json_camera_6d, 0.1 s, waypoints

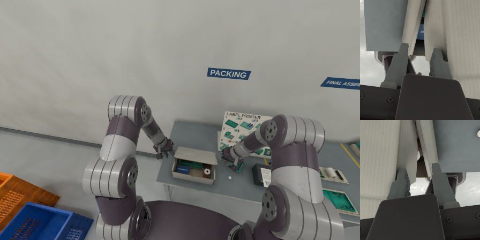R 233 239 739, -32 60 73, 91 40 8, 35. L -57 206 778, 33 69 64, 93 -14 -33, 35. Base. Camera 869, 0 -71 -71
{"right": {"position": [0.233, 0.239, 0.739], "rotation": [0.246, -0.694, 0.677, 0.914, 0.398, 0.076], "gripper": 0.035}, "left": {"position": [-0.057, 0.206, 0.778], "rotation": [0.135, -0.705, 0.696, 0.934, -0.144, -0.327], "gripper": 0.035}, "base": [0.000, 0.000, 0.000]}

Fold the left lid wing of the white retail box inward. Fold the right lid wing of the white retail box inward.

{"right": {"position": [0.228, 0.260, 0.746], "rotation": [0.230, -0.695, 0.681, 0.912, 0.399, 0.099], "gripper": 0.036}, "left": {"position": [-0.059, 0.224, 0.783], "rotation": [0.139, -0.705, 0.696, 0.929, -0.151, -0.338], "gripper": 0.035}, "base": [0.000, 0.001, 0.000]}
